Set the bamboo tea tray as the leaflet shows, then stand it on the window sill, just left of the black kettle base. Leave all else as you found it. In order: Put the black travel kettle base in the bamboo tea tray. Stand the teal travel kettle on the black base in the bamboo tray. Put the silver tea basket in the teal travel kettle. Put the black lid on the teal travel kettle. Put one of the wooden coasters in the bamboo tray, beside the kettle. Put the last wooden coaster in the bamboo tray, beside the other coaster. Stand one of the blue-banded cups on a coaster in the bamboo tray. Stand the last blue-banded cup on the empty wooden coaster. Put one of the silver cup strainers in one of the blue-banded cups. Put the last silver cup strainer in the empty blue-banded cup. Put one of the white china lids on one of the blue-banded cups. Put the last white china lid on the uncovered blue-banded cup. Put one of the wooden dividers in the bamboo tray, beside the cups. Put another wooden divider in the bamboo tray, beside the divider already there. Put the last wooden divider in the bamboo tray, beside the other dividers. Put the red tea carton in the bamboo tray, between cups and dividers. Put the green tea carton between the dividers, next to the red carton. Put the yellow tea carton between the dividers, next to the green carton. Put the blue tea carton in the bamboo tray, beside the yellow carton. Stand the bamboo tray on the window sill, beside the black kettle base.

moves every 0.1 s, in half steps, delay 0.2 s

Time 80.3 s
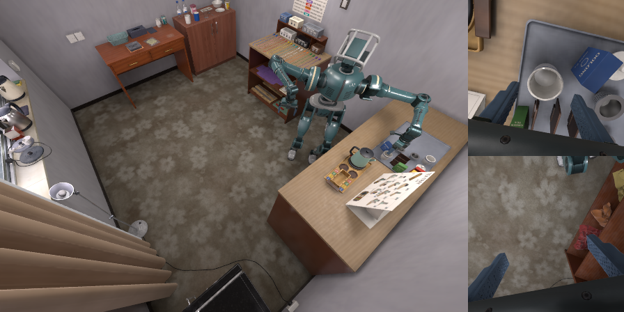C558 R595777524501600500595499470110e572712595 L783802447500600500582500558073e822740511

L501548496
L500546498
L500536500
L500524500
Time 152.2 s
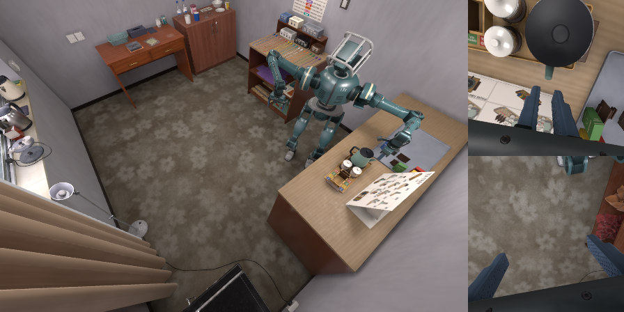C558 R575777540501600499585499448110e570713615 L744782421501600499580500560018e794741476

L605516529
L603518529500502500500
L605522529
L604526531
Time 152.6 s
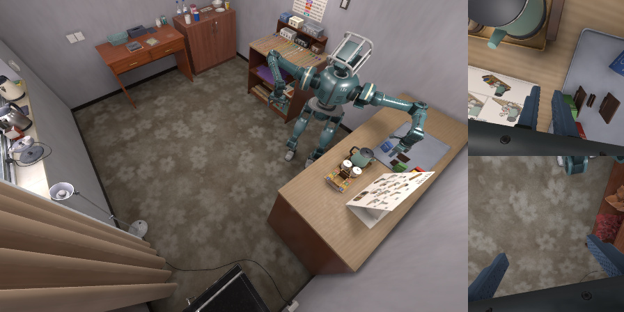C558 R575777540501600500585499448110e570713615 L768785428500600499580500559018e805736493

L603528529
L603530527500502500500
L599536528
L597540528
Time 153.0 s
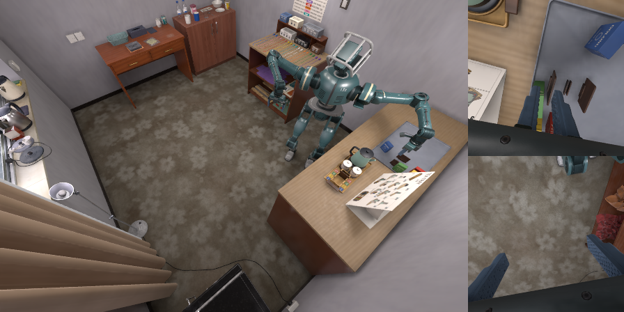C558 R575777540501600499585499448110e570713615 L790791435500600500581500559018e809732507

L588542524e506504529
L576544519
L553542515500502500500
L530536510
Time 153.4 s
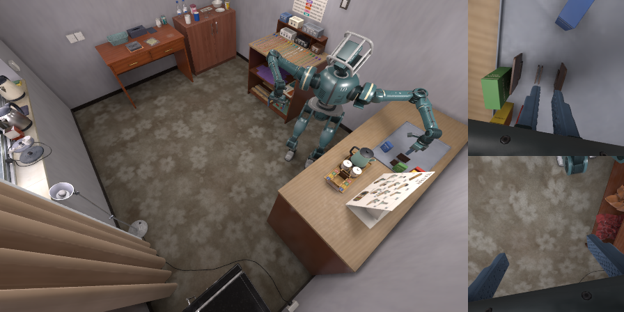C558 R575777540501600499585499448110e570712615 L810800440500600500581500558018e811731514

L513520504
hold
hold
hold
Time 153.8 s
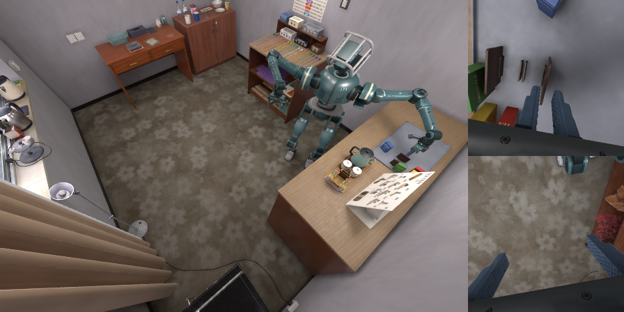C558 R575777540501600500585499448110e570712614 L814805442500600500582500557018e811732514

L495516497
L493534493500500498500
L493544495
L498542498
L500534500
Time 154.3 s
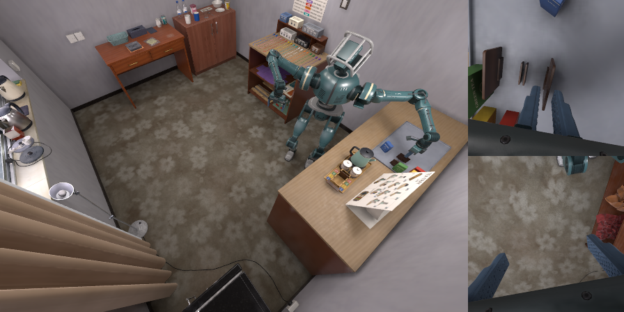C558 R575777540501600500585499448110e570712614 L813812441501600500582499557018e810732512

L500524500
L500512500
hold
L500500500
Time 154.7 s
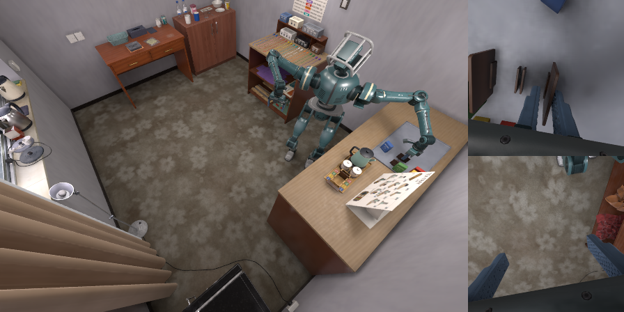C558 R575777540501600500585499448110e570712614 L813817441501600500582499557018e810733510

L500500500498498500482
hold
L500500500500500500500
hold
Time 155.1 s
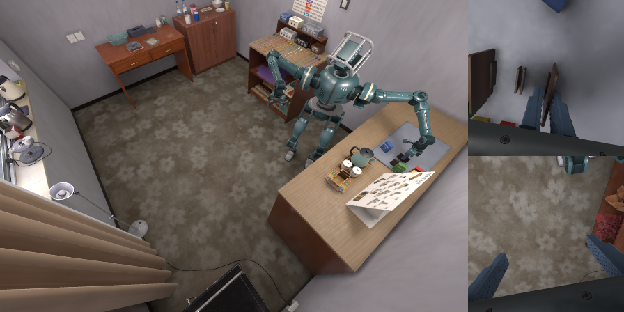C558 R575777540501600500585499448110e570712614 L813817441501600499581500558005e810733511

hold
hold
L495474497
L493446495
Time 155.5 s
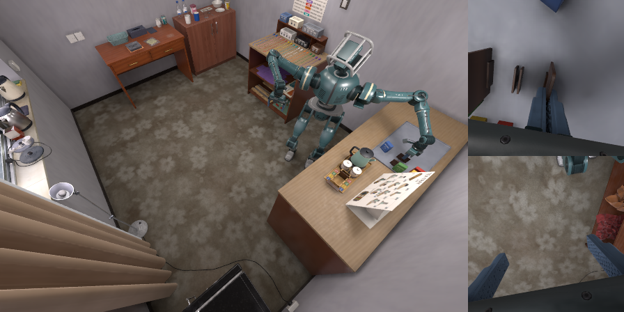C558 R575777540501600500585499448110e570712614 L814817441502600500581499558003e810733510

L480422489
L465412481e501498504
L447422471
L429438460
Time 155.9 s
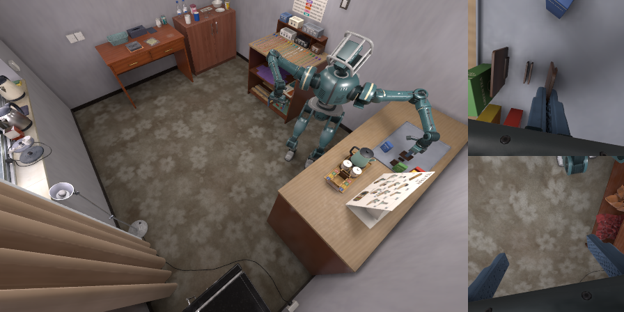C558 R575777540501600500585499448110e570712615 L809802439501600499581500558003e810731513

L418452453
L414462452
L410468448500498500500
L410474448
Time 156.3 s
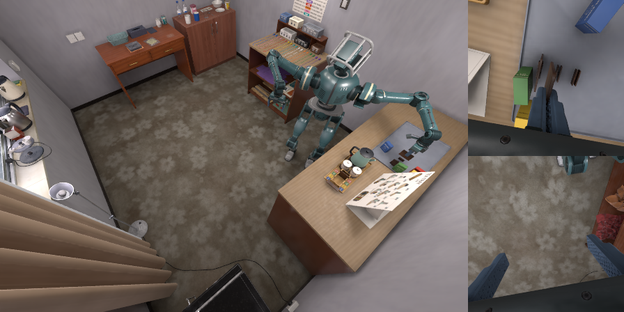C558 R575777540501600500585499448110e570712614 L792791429501600499581500558003e808733503

L410480450
L408484451
L406486451
L404490453500498500500
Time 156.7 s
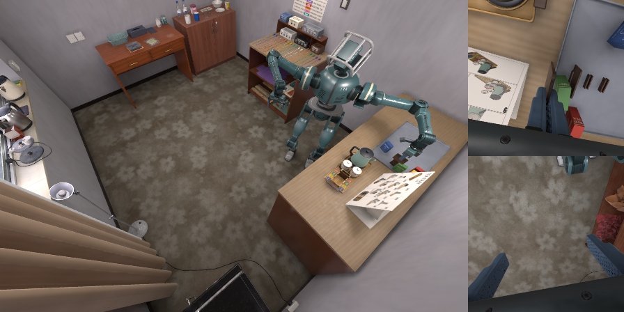C558 R575777540501600500585499448110e570712614 L772786418501600499581500559003e802737487

L405492457
L403494458
L401498462e438508436
L400500464e433504441
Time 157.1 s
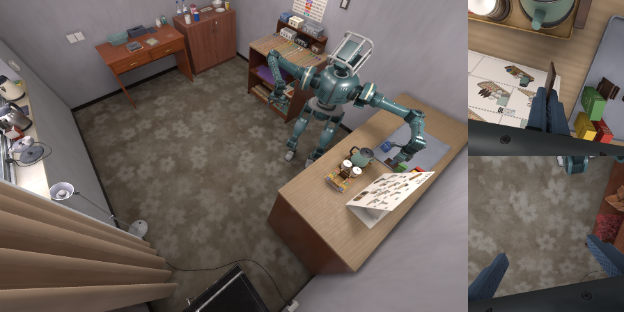C558 R575777540501600500585499448110e570712614 L751784408501600499580499560003e789742471

L398502468498498500500
L397506474
L398508478
L396512483
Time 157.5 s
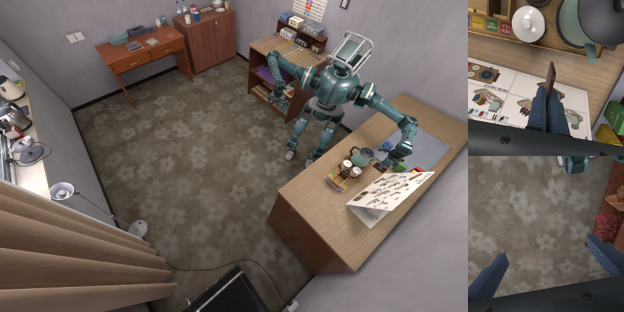C558 R575777540501600500585499448110e570712614 L729785401501600499580500560003e774744459

L395516489500498500500
L394520495
L399524499
L400532504
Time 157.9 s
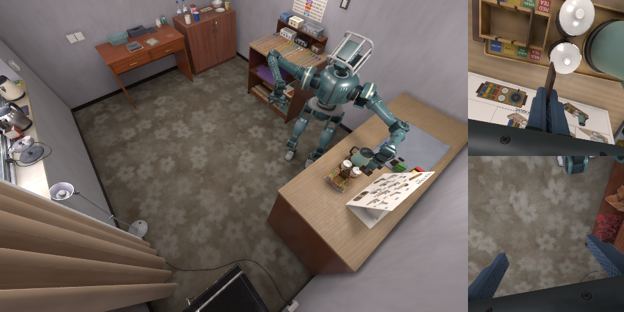C558 R575777540501600500585499448110e570712614 L706788398501600499579499561003e756746451

L412538509
L427544511e451512495
L451544507498498502500
L472540504
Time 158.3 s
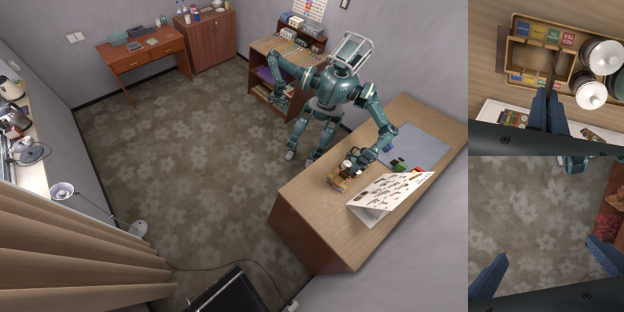C558 R575777540501600500585499448110e570712614 L686796399501600499579499561003e742749449

L490532501
L498520500
L500512500
L500508500
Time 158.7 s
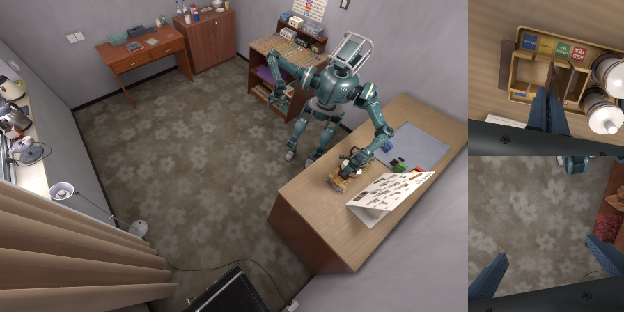C558 R575777540501600500585499448110e570712614 L683803400501600498579500562003e740752449

hold
hold
hold
L504504499502500498500
L506510499503500495500
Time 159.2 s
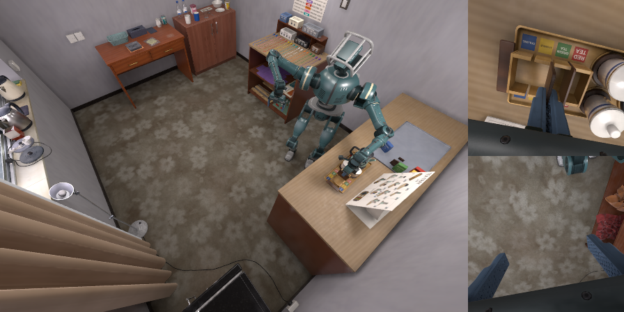C558 R575777540501600500585499448110e570712614 L683804400501600498579500562003e740753449

L504510501503500495500
L502506502
L502504500
L500506498
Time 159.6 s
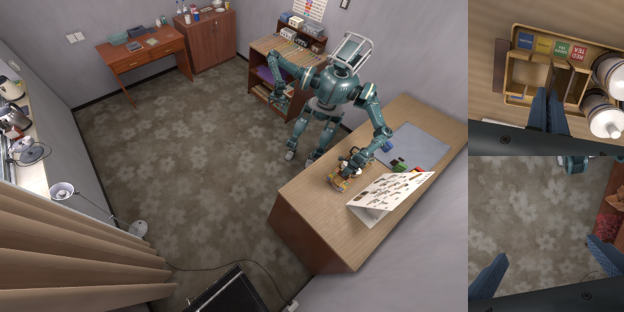C558 R575777540501600500585499448110e570712614 L683806400503600500579497561003e738753449

L500506500
L500504500
hold
hold
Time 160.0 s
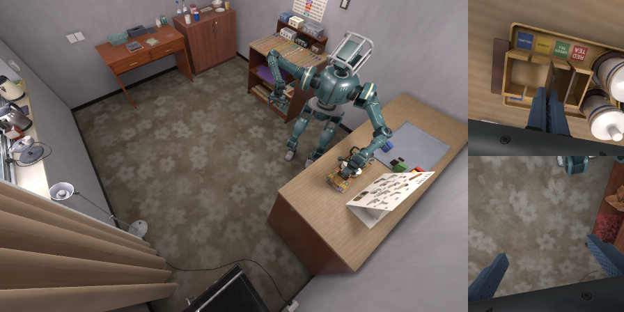C558 R575777540501600500585499448110e570712614 L684807400503600500579497562003e738753449

hold
L500514500
L500528500
L500534500
L500534500
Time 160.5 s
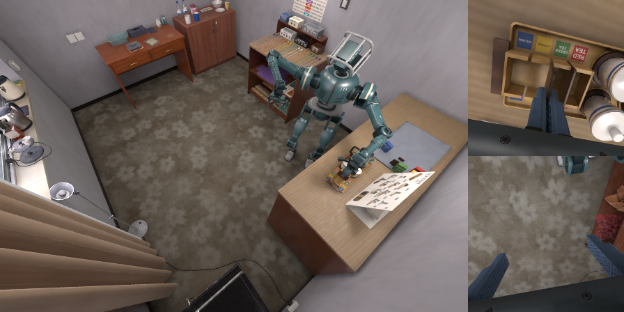C558 R575777540501600500585499448110e570712614 L684809400503600500579497562003e738755449

L500526498
L500520498
hold
hold
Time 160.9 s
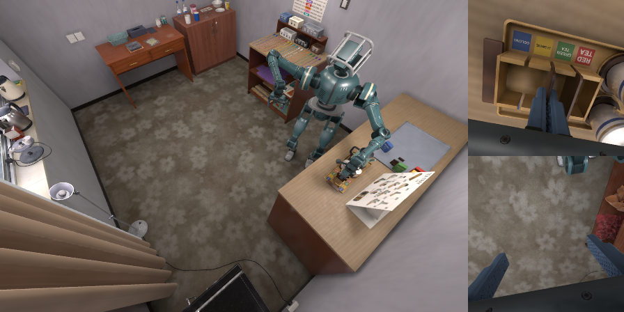C558 R575777540501600500585499448110e570712614 L684816400503600501579497562003e737757450

L498500500
hold
L498500500500500500511
hold
hold
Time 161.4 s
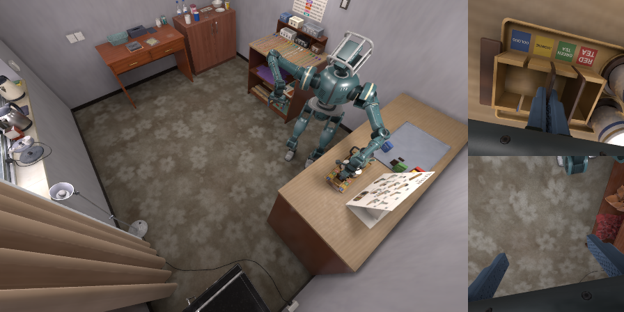C558 R575777540501600500585499448110e570712614 L684817400503600500579497562006e737758450

hold
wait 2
L502470500
L504436501500500500504
L515414504e523460495
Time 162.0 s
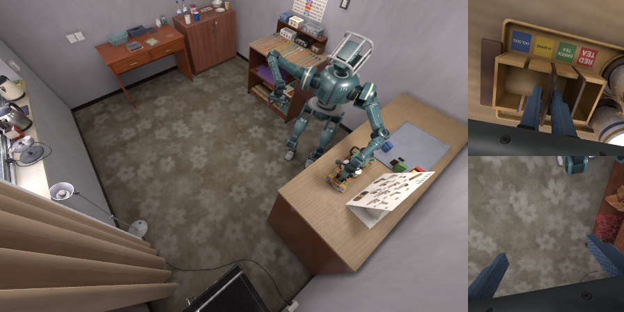C558 R575777540501600500585499448110e570712614 L684816400504600501579497562014e738757449

L530408510
L553414515500500500500
L572428520500502502500
L584446524
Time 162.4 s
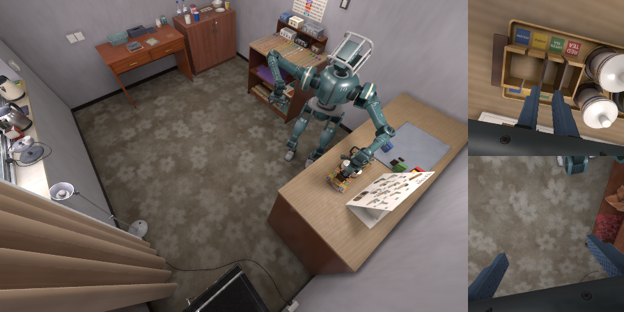C558 R575777540501600500585499448110e570712614 L688797401503600500579498562018e746749449

L593460527
L597472528
L601480528
L603488527
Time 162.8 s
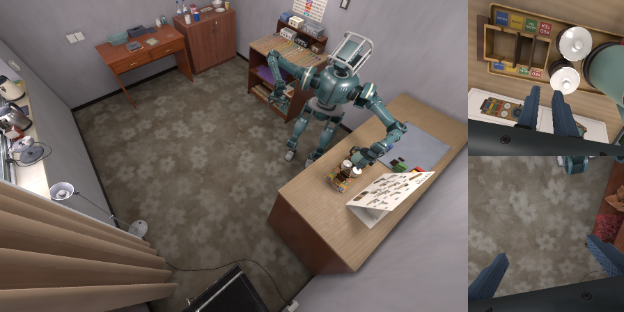C558 R575777540501600500585499448110e570712614 L707786406502600500579499561018e765746454

L603496529500500502500
L601500530
L601502530
L599506528
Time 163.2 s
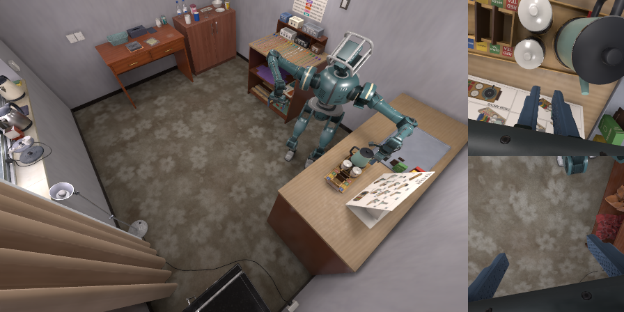C558 R575777540501600500585499448110e570712615 L729783413501600499579500561018e784744466

L601510528
L601516528500502500500
L599518528
L597522528500500502500
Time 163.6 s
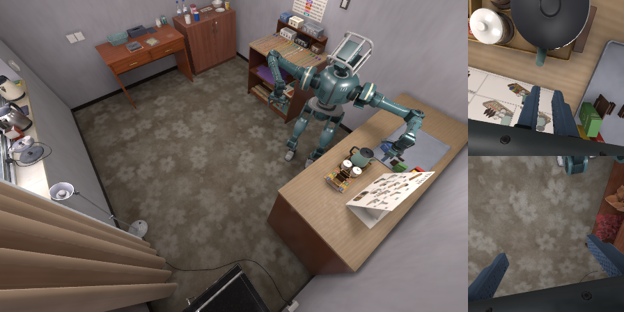C558 R575777540501600500585499448110e570712615 L752785419501600500579499561018e798739481

L597526528e536478568
L597530526e527484559
L593534525
L586538524
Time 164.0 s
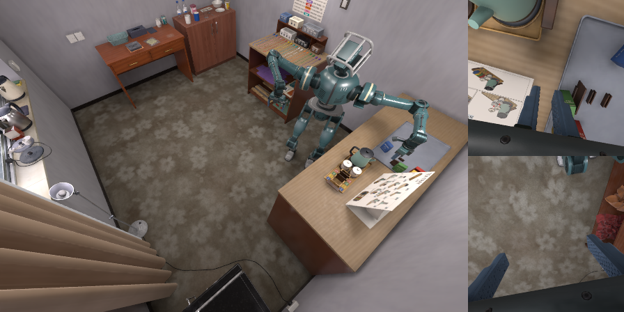C558 R575777540501600499585499448110e570712615 L773790426500600500580500560018e806735495

L572540520500502500500
L546540513
L525534508500500500500
L513518504
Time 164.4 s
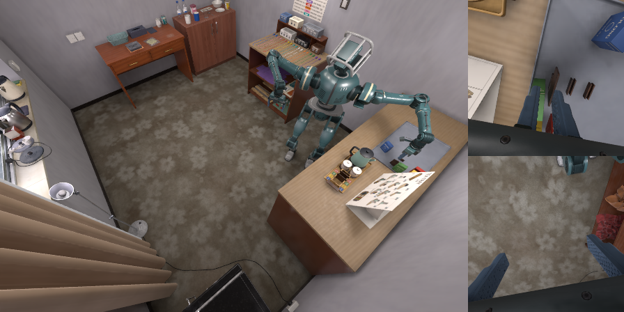C558 R575777540501600500585499448110e570712615 L791799431500600500580500560018e808732503

L504506501
hold
hold
L498520500500502498500
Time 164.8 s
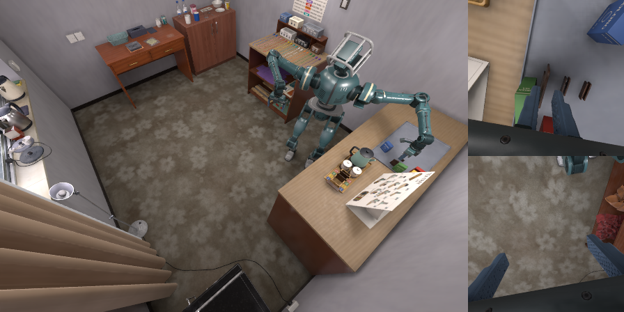C558 R575777540501600500585499448110e570712614 L793802431500600500580500560018e808732503

L498540500500504498500
L498552500
L500552500
L500542500
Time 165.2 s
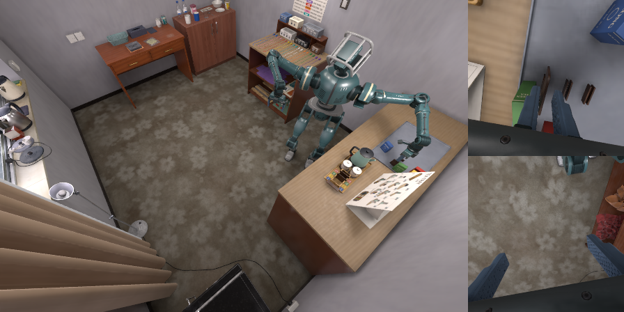C558 R575777540501600500585499448110e570712614 L793810431501600500581500558018e808732502

L500528500
L500514500
L500504500
hold
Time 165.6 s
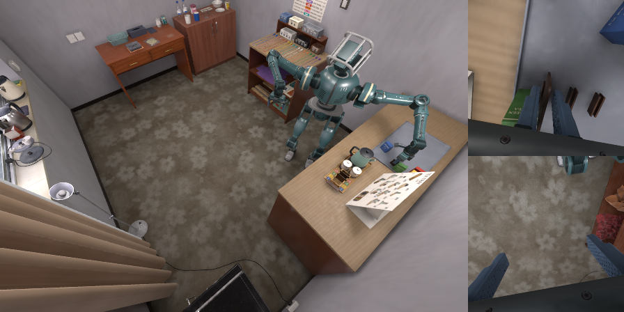C558 R575777540501600500585499448110e570712614 L793816432501600500581500558018e807733499

L500500500500500498482
L500500500
hold
hold
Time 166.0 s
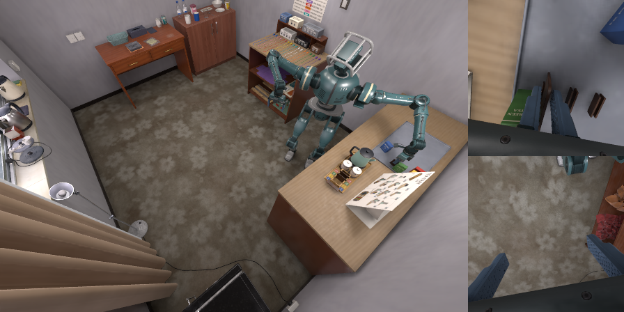C558 R575777540501600500585499448110e570712614 L793816432502600500581499558006e807733499

hold
hold
L500474500
L500444500
L500418500e507498523
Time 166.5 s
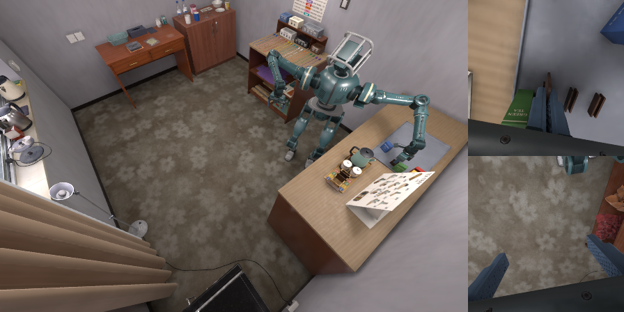C558 R575777540501600500585499448110e570712614 L793816432502600500581499558003e807732500

L496404499
L478404489
L456418478
L432444465
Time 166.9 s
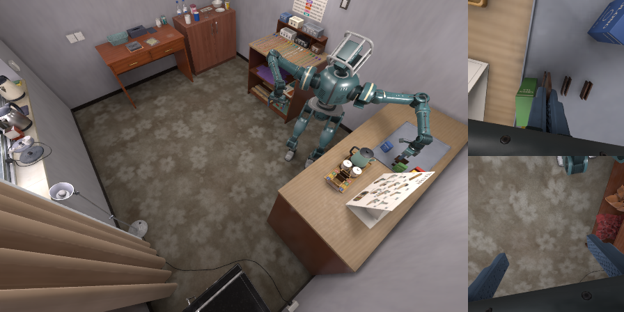C558 R575777540501600500585499448110e570712614 L792797431501600499581499559003e808732503

L415464456
L404478453
L401486456500498500500
L401492458
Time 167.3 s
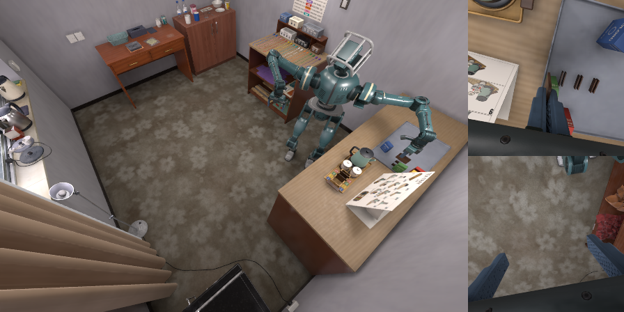C558 R575777540501600500585499448110e570712614 L776786423501600500581499559003e803736490

L399496460
L398500462500498502500
L400502464
L398504466e437514438
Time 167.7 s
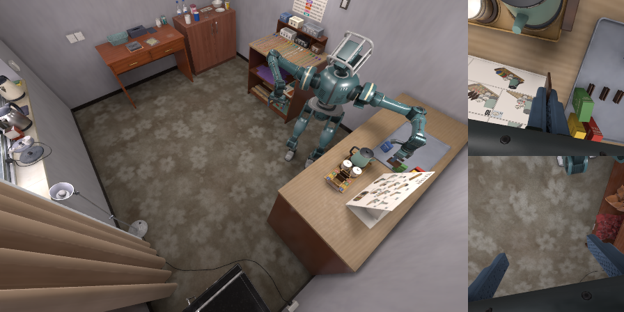C558 R575777540501600500585499448110e570712614 L754784414502600500580499560003e792742474

L397506471
L397508473
L395512475500498500500
L396514477
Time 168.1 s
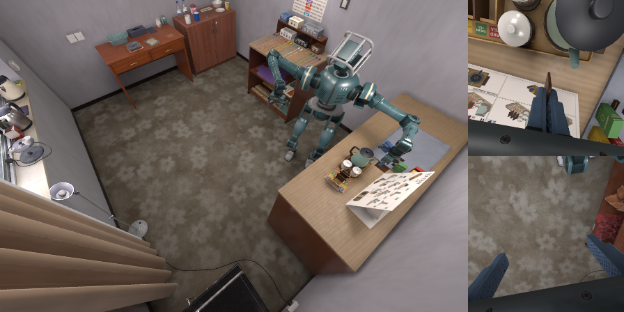C558 R575777540501600500585499448110e570712614 L731785407501600500580499560003e777745461

L396516479
L396518483498498500500
L395520485
L395522487
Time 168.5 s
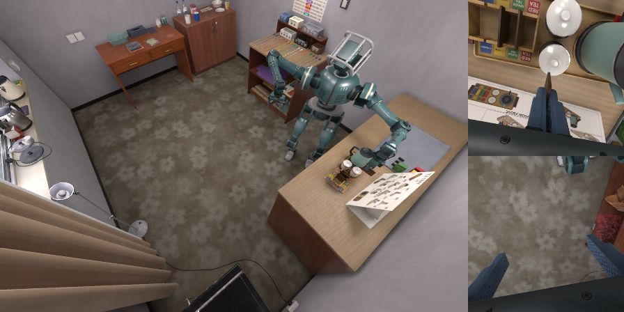C558 R575777540501600500585499448110e570712614 L708789401501600500579499561003e758748452

L397526489
L406532491e416504492
L419536496e427502496
L443536498
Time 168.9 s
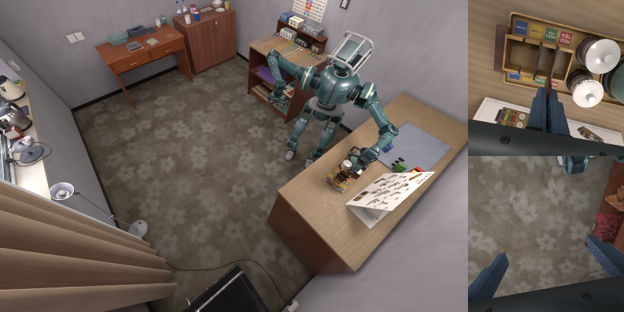C558 R575777540501600500585499448110e570712614 L686794399502600500579499562003e738749448

L465534499500498500500
L484528498
L496520499
L500512500
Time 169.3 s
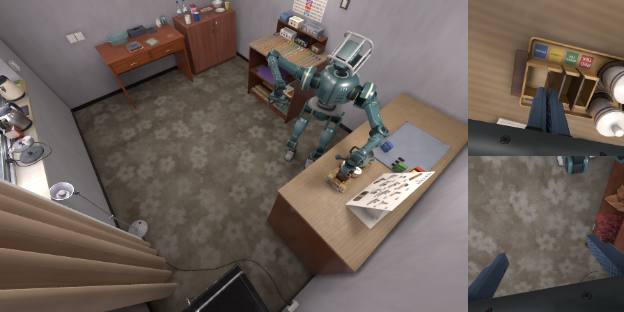C558 R575777540501600500585499448110e570712614 L674802398502600500578499562003e729751449

L502508500
hold
hold
hold
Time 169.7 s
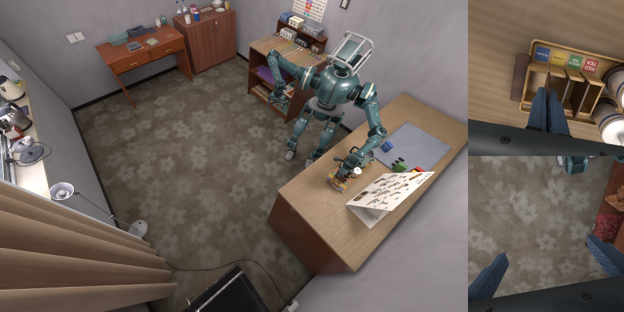C558 R575777540501600500585499448110e570712614 L674804398502600500578499562003e729752449

L500502500
L500506500
L498508500
L498508500
L500508500
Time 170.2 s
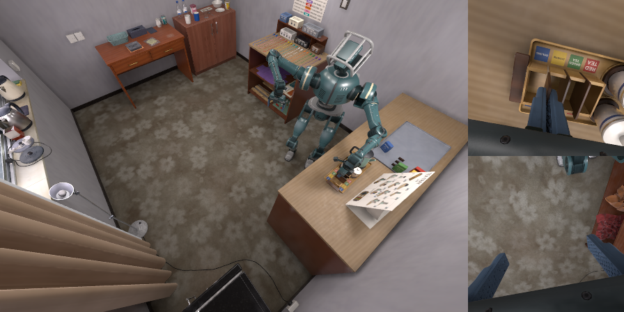C558 R575777540501600500585499448110e570712614 L674805398502600500578499562003e729753449

L502508500
hold
hold
hold
